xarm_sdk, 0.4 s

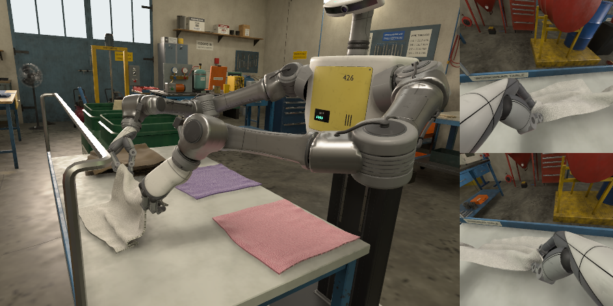R 712 -283 917, -24 57 -79, 94 -7 -34, 0, tips 20 56 129, 25 66 137, 6 58 135, -11 53 131. L 711 -41 917, -23 -58 -79, -94 -9 33, 0, tips 18 -49 131, 18 -61 135, 6 -61 135, -11 -56 132. Base. Camera 950 637 1236, -53 -81 -26, -84 54 4
right.set_servo_cartesian([712.1, -282.6, 917.1, -156.9, -31.3, 73.0])
right.set_gripper_position(0)
right.move_thumb(19.9, 56.2, 129.3)
right.move_index(25.4, 65.7, 137.3)
right.move_middle(5.9, 58.1, 135.4)
right.move_ring(-11.1, 53.0, 131.3)
left.set_servo_cartesian([711.2, -40.8, 917.3, 157.0, -31.5, -72.3])
left.set_gripper_position(0)
left.move_thumb(18.5, -48.8, 131.5)
left.move_index(17.7, -60.8, 134.7)
left.move_middle(5.7, -61.0, 135.0)
left.move_ring(-11.4, -55.8, 131.5)
base.move(0.0, 0.0, 0.0)

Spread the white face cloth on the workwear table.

right.set_servo_cartesian([686.8, -283.7, 900.6, -149.4, -28.9, 69.0])
right.move_thumb(21.9, 77.2, 117.2)
right.move_index(21.1, 38.2, 125.5)
right.move_middle(5.7, 47.2, 129.6)
right.move_ring(-11.1, 53.4, 131.3)
left.set_servo_cartesian([686.0, -40.9, 901.2, 149.4, -28.9, -68.4])
left.move_thumb(21.4, -76.5, 116.5)
left.move_index(21.0, -40.8, 125.8)
left.move_middle(5.7, -50.6, 130.2)
left.move_ring(-11.5, -56.2, 131.6)
